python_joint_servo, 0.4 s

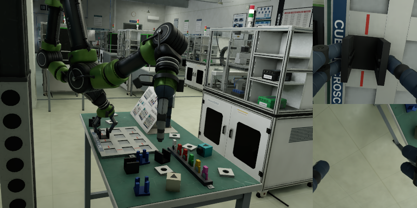R joints 54 9 111 -35 -98 -130, 288 -619 303, 0 0 -100, 46 89 0, 90, tips 0 -54 146, 12 53 147, -12 53 147. L joints -54 -21 96 -42 -65 -115, 276 85 42, -2 20 -98, 100 0 -2, 47, tips 0 32 145, 12 -32 147, -12 -32 147. Torso joints 816. Base. Camera 16 -1213 530, 38 89 -24, 93 -37 7
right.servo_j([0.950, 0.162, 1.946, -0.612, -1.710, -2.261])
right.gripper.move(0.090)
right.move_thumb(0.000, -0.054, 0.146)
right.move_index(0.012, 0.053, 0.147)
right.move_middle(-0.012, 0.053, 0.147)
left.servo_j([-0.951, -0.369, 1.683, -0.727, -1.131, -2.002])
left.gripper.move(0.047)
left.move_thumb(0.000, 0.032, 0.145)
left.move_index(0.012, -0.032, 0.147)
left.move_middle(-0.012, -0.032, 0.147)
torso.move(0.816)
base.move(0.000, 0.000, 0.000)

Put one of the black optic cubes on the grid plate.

right.move_thumb(0.000, -0.054, 0.145)
left.servo_j([-0.951, -0.376, 1.707, -0.722, -1.144, -2.014])
left.gripper.move(0.061)
left.move_thumb(0.000, 0.042, 0.145)
left.move_index(0.012, -0.042, 0.147)
left.move_middle(-0.012, -0.042, 0.147)
